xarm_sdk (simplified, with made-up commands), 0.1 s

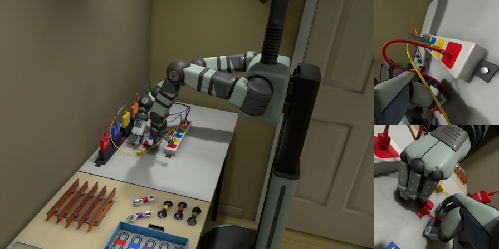R 562 7 1, 0 0 -100, 0 100 0, 10, tips 14 24 91, 14 56 92, 6 37 57, -8 35 51. L 494 3 14, 33 0 -94, 1 100 0, 7, tips 13 -26 105, 13 -54 106, 5 -37 58, -8 -35 51. Base. Camera 44 1485 945, 18 -87 -46, -96 -25 10
right.set_servo_cartesian([562.1, 6.6, 1.4, 180.0, -0.2, 179.8])
right.set_gripper_position(107)
right.move_thumb(14.1, 23.7, 91.0)
right.move_index(14.3, 56.2, 92.0)
right.move_middle(5.8, 36.7, 57.1)
right.move_ring(-8.4, 34.5, 50.7)
left.set_servo_cartesian([493.6, 3.2, 14.1, -179.9, 19.3, 179.6])
left.set_gripper_position(75)
left.move_thumb(12.8, -25.7, 105.2)
left.move_index(13.3, -53.8, 106.1)
left.move_middle(5.4, -37.2, 57.5)
left.move_ring(-8.2, -34.8, 50.8)
base.move(0.0, 0.0, 0.0)

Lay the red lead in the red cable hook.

right.set_servo_cartesian([561.5, 4.8, 2.2, 180.0, -0.2, 179.8])
right.set_gripper_position(304)
right.move_thumb(13.1, 10.7, 92.0)
right.move_index(12.5, 68.2, 91.1)
right.move_middle(4.8, 36.7, 62.1)
right.move_ring(-8.4, 33.5, 55.7)
left.set_servo_cartesian([493.8, 1.1, 14.3, -180.0, 19.4, 179.6])
left.set_gripper_position(327)
left.move_thumb(12.8, -9.7, 104.2)
left.move_index(13.1, -69.5, 105.1)
left.move_middle(5.4, -37.2, 59.0)
left.move_ring(-8.2, -33.8, 54.8)
base.move(-0.1, 0.0, 0.0)
